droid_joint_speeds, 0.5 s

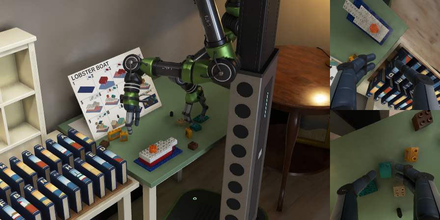R joints -58 -15 81 10 -107 -4, 131 -51 790, -17 11 -98, 54 84 0, 40, tips 0 -28 145, 12 29 146, -12 29 146. L joints 5 -28 116 -39 -94 -81, 259 307 927, 0 0 -100, -26 97 0, 42, tips 0 30 146, 12 -29 147, -12 -29 147. Torso joints 811. Base. Camera -534 1718 1967, 36 -78 -51, -91 -42 1

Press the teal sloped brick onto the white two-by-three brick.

[0.00, 0.00, 0.00, 0.00, 0.00, 0.00, 0.67, 0.000, -0.009, 0.000, 0.000, 0.004, 0.000, 0.000, 0.004, 0.000, 0.00, 0.00, 0.00, 0.00, 0.00, 0.00, 0.67, 0.000, 0.000, 0.000, 0.000, 0.000, 0.000, 0.000, 0.000, 0.000, 0.000, 0.000, 0.000, 0.000]
